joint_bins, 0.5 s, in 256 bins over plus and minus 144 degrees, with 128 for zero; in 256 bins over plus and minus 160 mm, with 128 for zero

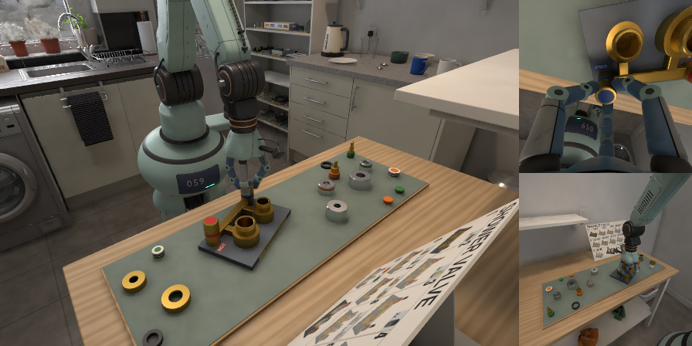R joints -6 10 127 -2 35 100, 351 40 75, 0 0 -100, -5 -100 0, 24, tips 0 -20 145, 20 7 146, -15 13 145. Torso joints 261. Base. Camera 901 -203 469, -77 39 -51, 46 89 -2

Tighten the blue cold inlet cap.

128 128 128 128 128 144 17 128 128 128 126 130 128 126 126 128 128 128 128 128
